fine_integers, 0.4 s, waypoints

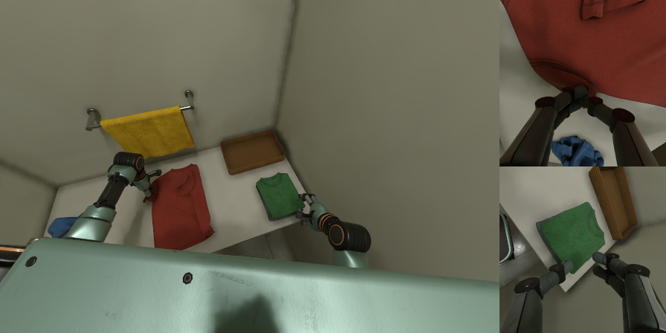R 359 -170 173, 60 25 -76, 80 -8 60, 28, tips 0 -23 145, 12 22 146, -12 22 146. L 401 506 66, -9 16 -98, -80 -60 -3, 0, tips 0 4 145, 12 -2 147, -12 -8 147. Base. Head 5 57. Camera 121 8 790, 54 5 -84, 9 -100 0
35929,-16957,17276,19252,19309,9212,2800,0,-2294,14547,1151,2202,14636,-1151,2229,14614,40079,50563,6610,-27108,13401,2329,0,0,416,14454,1151,-246,14658,-1152,-764,14661,0,0,0,867,9946

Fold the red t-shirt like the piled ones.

35936,-16963,17270,19262,19310,9223,2841,0,-2293,14553,1151,2210,14631,-1152,2237,14609,41493,47729,8586,-25600,14282,4389,0,0,-2302,12570,1152,2130,13176,-1151,1699,13353,5,-8,1,876,9946
